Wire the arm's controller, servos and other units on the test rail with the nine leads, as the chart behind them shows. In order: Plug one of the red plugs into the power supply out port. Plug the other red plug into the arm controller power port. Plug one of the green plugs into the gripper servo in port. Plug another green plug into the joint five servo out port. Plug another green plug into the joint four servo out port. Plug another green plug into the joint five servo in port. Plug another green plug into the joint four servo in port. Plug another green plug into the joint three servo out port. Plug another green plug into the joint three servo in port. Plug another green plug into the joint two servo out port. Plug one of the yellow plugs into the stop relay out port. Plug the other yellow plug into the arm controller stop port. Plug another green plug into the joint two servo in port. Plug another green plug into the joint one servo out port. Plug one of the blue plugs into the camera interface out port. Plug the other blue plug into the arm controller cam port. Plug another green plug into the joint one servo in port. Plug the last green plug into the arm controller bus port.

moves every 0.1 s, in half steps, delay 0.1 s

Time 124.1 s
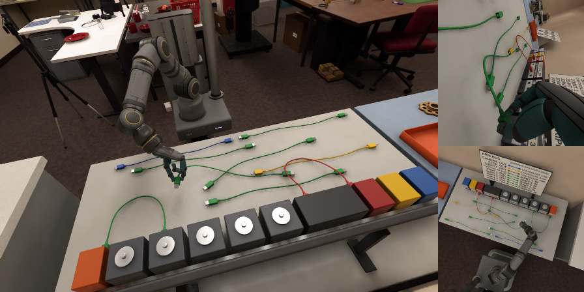C546 R454630343501586449600500502005t512527604i513553605m506537554e434569439

B518466500
B523456500
B526450499
B528447499
B527450500
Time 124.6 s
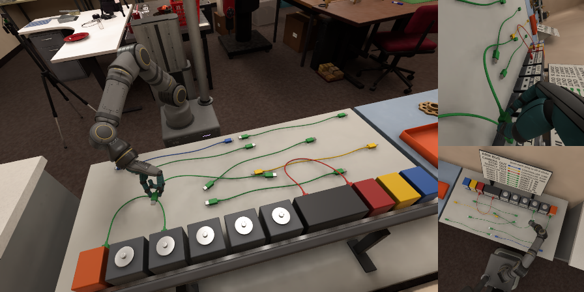C546 R436630327501586449600500502005t512527604i513553605m506537556e419569425

B523456500
B518467500
B511480500
hold
hold
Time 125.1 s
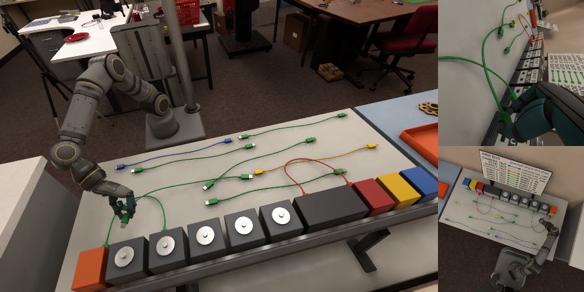C546 R421631314501586449600499502005t512527604i513553605m506537556e402569410

hold
hold
hold
hold
R500510488500490500500
R500522477500482500500
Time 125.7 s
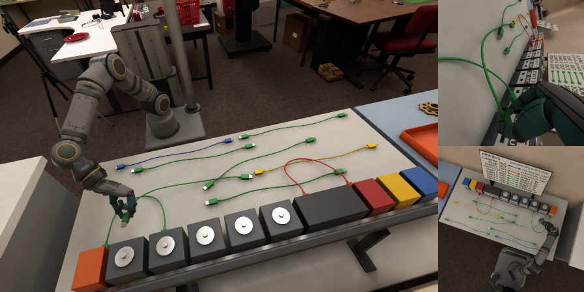C546 R422630314501586449600500502005t512527604i513553605m506537556e402569410

R502536466500474500500
R504540463500474500500
R506536466500476500500t500505499i501493498
R505530473500482500500t500506498i501492498m500500499
R504518479t500505498i501494498
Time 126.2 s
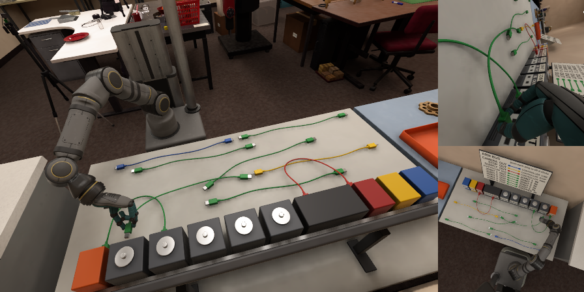C546 R422637308509586450598500517005t512527604i513553605m506537556e399577400

R503510483t500504499i501495499
R502502489
Rt500505499m500500501
hold
hold
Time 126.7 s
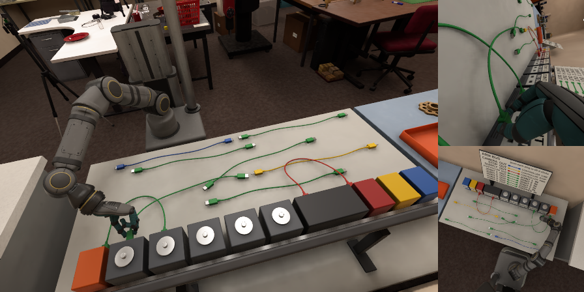C546 R423639305511586451598500522006t512527604i513553605m506537555e398581396

R499500494504498490500
R499500490509496485500
R498500487509496485500
R500500488
R502498489502500497500
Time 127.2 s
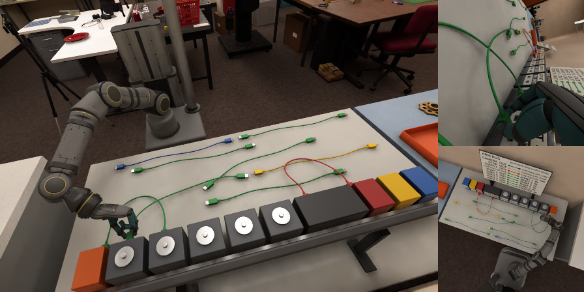C546 R423639304517587454597493523006t512527604i513553605m506537556e397585393

R501498491
R501500491
R501500491
hold
hold
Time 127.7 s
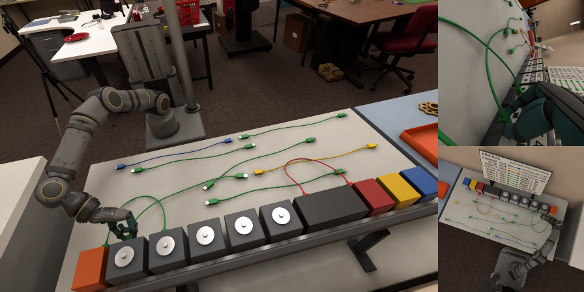C546 R424639302519587455597491523006t512527604i513553605m506537556e397588391

Rt500506499i500494498
R501500498t500507498i500493497m500500499
Rt500508498i501492497
Rt500509497i501491497m500500498
Rt501518494i503483494m500500499
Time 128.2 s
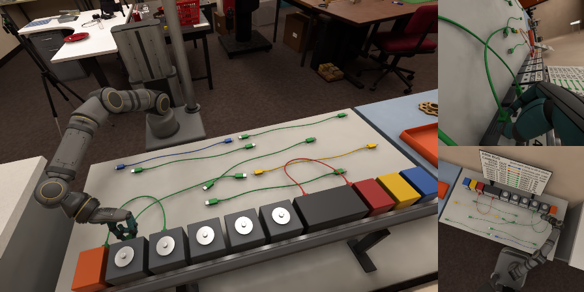C546 R424639302519587455597491523005t512527605i513552605m506537555e397588391

Rt503529486i505472486
R500500496499498502500t504534482i507468481
R500500493500496504500i506468481m500500499
R500500488498492508500t503530485i505470484
R499500486496492510500t504533482i506468481m500501499
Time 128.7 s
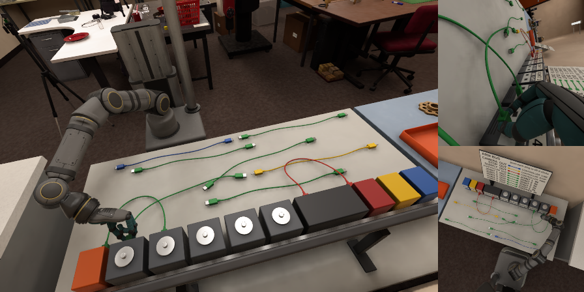C546 R424639301518587455597492524003t512529604i514551605m506537554e398589390

R499500483496490510500
R499502483499488506500
R497502482499490502500
R496504479500492500500
R497504477
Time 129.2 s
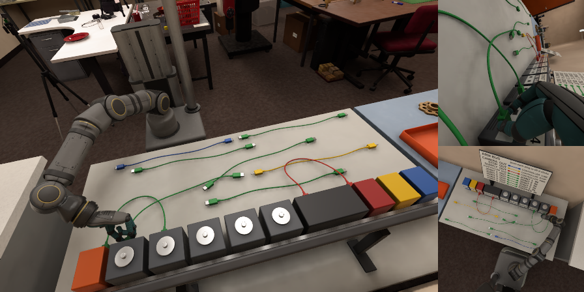C546 R423639299517588455595497532003t514529604i514552605m506538553e399594387

R499504476t503532482
R502504478497504501500
R502502485497510501500
R503502488497512501500
hold
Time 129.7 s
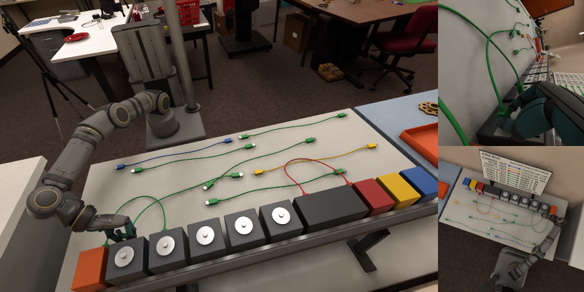C546 R424639297518588456595497532002t518532603i514554605m506538553e400598384

hold
R500504488
hold
hold
R500500496t500524488i504472487
R501496503500502500500t500508497i501490497
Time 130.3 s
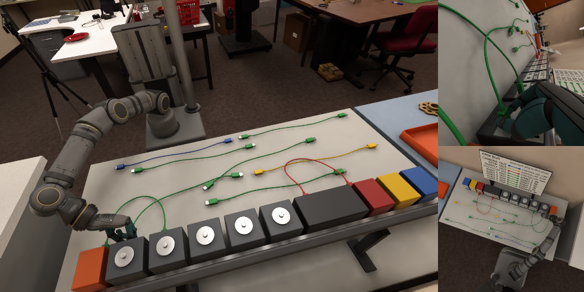C546 R424639297517588455596497530002t518532603i514554605m506538553e400596385

R499484513503508502500t500499500i500501500
R497472524508516502500t500499500i500501500
R498468529521534504500t500499500i500502500
R499472532533552504500t500499500i500502500
R502480527543566503500t499493500i500505500m500499502
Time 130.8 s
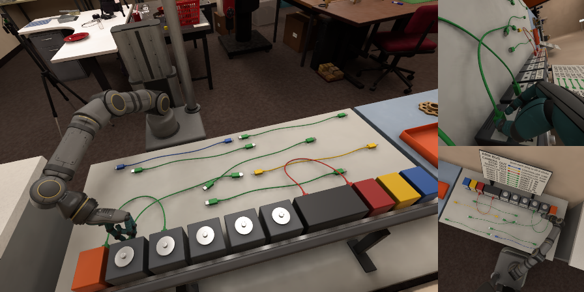C546 R423636301512590457598497521005t517529603i514556605m506538553e400588390

R500484526545570499500t497492501i499503500m500499505
R500486526546572493500i499500500m500498506
R498488527544572489500t497496501i499499500m500499506
R498490527544572485500m500500504
R495492527542572481500m500501503
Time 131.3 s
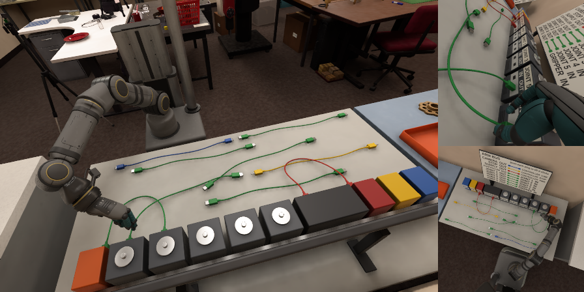C546 R423633307499599486596497471014t515521604i513559606m506536559e404579396

R494494529541572476500t499499500
R496496530537572471500
R495498532534570467500
R495500532529570464500
R492500533526572462500
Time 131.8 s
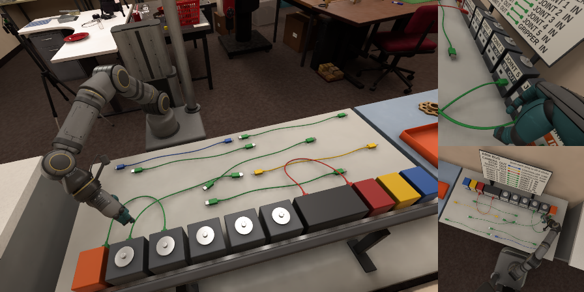C546 R423631314517598512567497426016t513520605i513559606m506537562e406573402

R491502534522572460500
R492502535519572458500
R492502535513568459500
R496502526509548470500
hold
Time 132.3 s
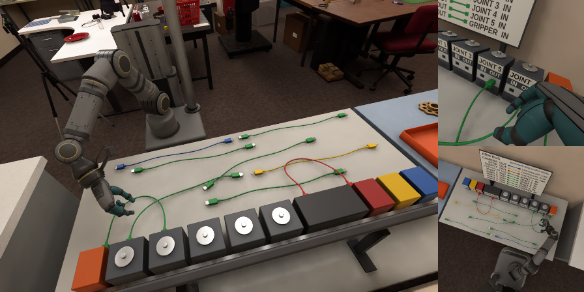C546 R423631321547587511526498403016t513520605i513559606m506537562e406566414

R499502502501508494500
R500500500
hold
hold
B500502500
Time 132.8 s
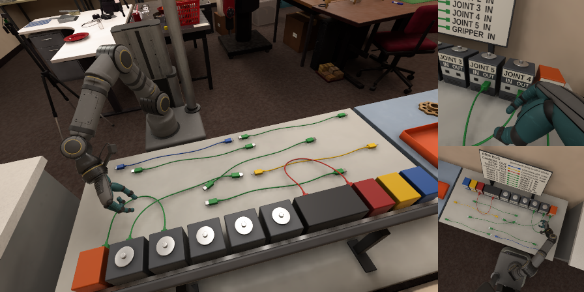C546 R422631323558582504509499400016t513520605i513559606m506537562e407565417

B498510500
B495522500
B493534501
B491544501
B490552501
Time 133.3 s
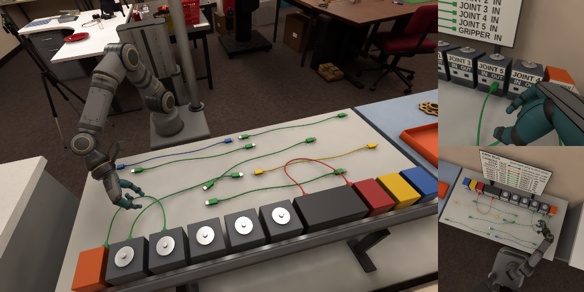C546 R430631327558582505510499400016t513520605i513559606m506537562e415565421

B488559501
B487564501
B486566501
B487567501
B487565501
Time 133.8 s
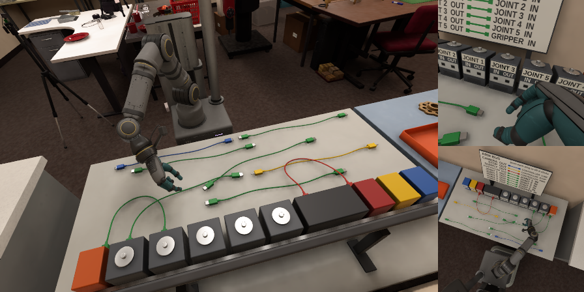C546 R456631339557582505510499400016t513520605i513559606m506537562e443565434

B488561501
B489555501
B490548501
B492538500
R497500498 B494527500
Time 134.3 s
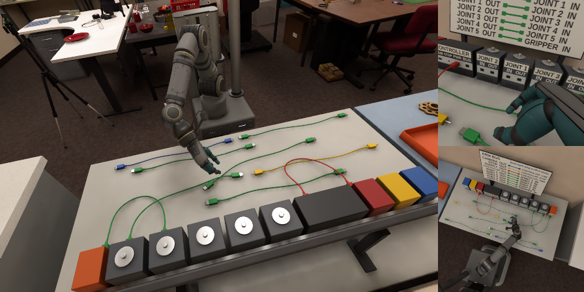C546 R486631352557582505510499401016t513520605i513559606m506537562e471565447

B497515500
hold
hold
hold
hold
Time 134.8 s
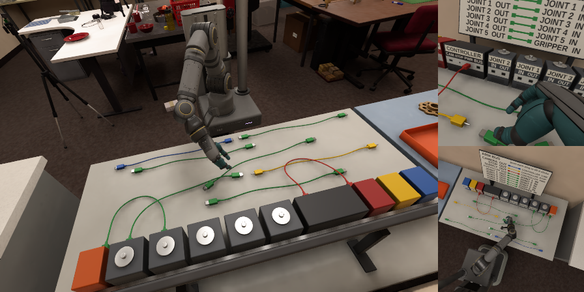C546 R494631357557582505510499401016t513520605i513559606m506537562e478565450

R506524499
R508550498
R513574498502502501500
R514580497
R513572498
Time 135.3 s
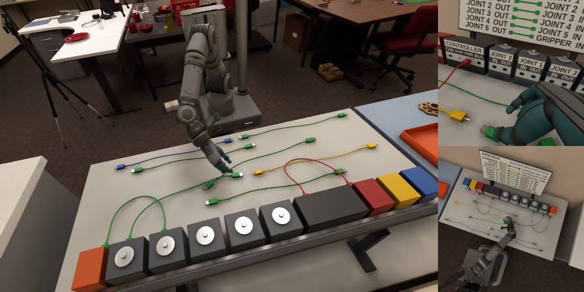C546 R496638356557582505510499401016t513520605i513559606m506537562e477566448

R511556497500502500500
R507534500
hold
hold
hold
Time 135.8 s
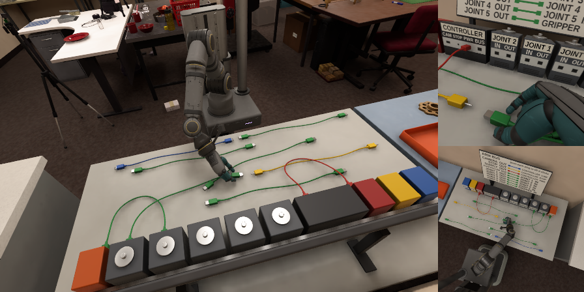C546 R498649356557582505509500400016t513520605i513559606m506537562e476568444

hold
R498502499t500506500i500494500
hold
Rt499506500i500494500
Rt500505500i501494500
R500500500t500505500i501494500
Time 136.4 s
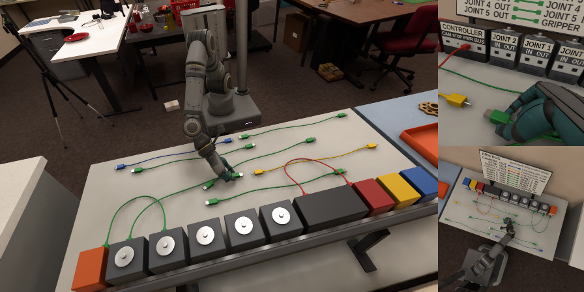C546 R497649356557582505509499400007t513525605i513553606m506537562e476568444

R500498500t500504499i501496499
R500480500500506500500t500508497i501492497m500500498
R497456501500516500500t501512496i502489495m500500497
R488428497500536500500t501508497i501492497
R472412492500556500500t500504499i500496499m500500497
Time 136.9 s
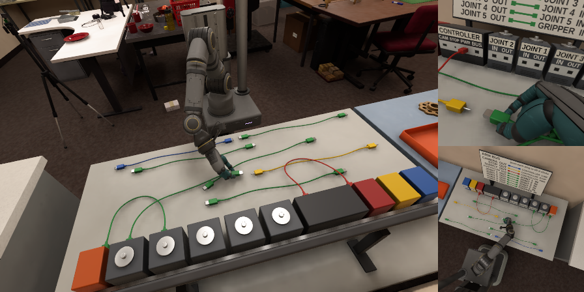C546 R497645356557582502504499400005t513526605i514551605m506537560e477567446

R448418482501568498500
R430434473500574500500t501506498i501494498m500500497
R422462471500576500500t501507498i501493498
R429480471500572500500t501508498i501492498m500500497
R453492481498552499500t501509497i501491497
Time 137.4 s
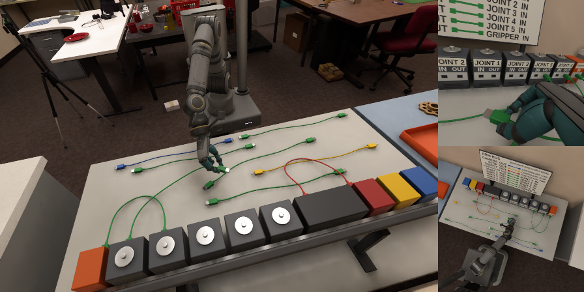C546 R485632351552582475456500410006t513526604i513551605m506537556e482562457

R477496488t501510497i502490497m500500498
Rt501511497m500501498
Rt501507498i501493498
Rt501504499i500496499
Rm500499501
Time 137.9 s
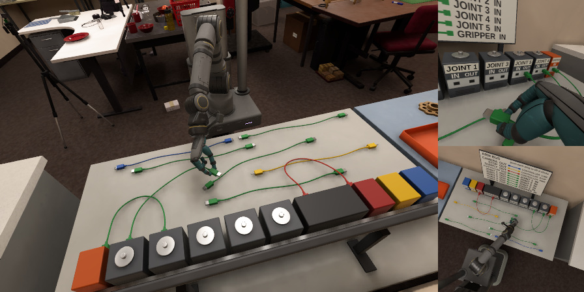C546 R481631349547581465441500419006t513526604i513551605m506538553e484562458

Rm500499502 B503497499
B513490497
R498500496 B526480494
B535472491
B536471491
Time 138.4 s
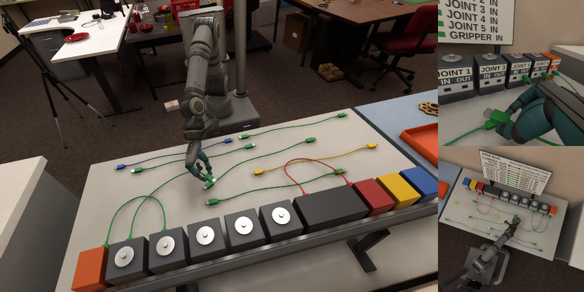C546 R475631341546581465440500420006t513526604i513552606m506537555e481562452

B530476492
B519485495
hold
hold
hold
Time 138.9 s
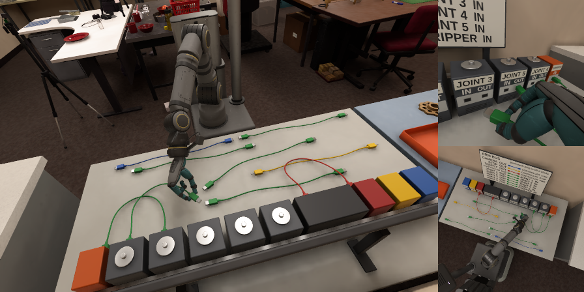C546 R466631328546581464438500421006t514526604i513552606m506537555e473562437

hold
hold
R485500491500520500500
R471502482501538498500
R456506468501556498500
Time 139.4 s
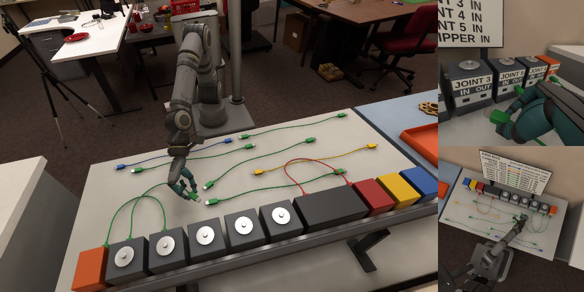C546 R466631328545581463437500423006t514526604i513552606m506537555e474562437

R446512455500562500500t500506499i501494498m500500501
R451522446499566502500t500507499i501493498
R465530443499568502500t500508498i501492497m500500499
R485532448498562503500t500509497i501491497
R500532458498550503500t500510497i501490497m500501498
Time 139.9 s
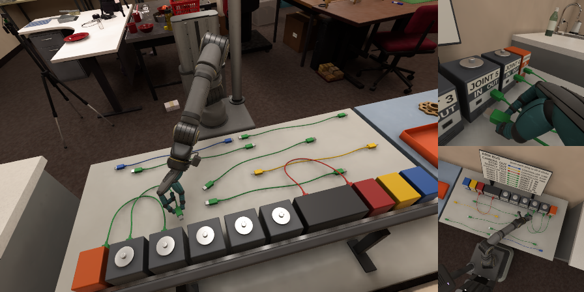C546 R456635318524582448408502460006t513526605i513551605m506537555e489567425

R504524470496534502500t501511497i502490497
R505516477
Rt501510497
R500502493500502500500t500506498i500494498
Rt500504499i500496499
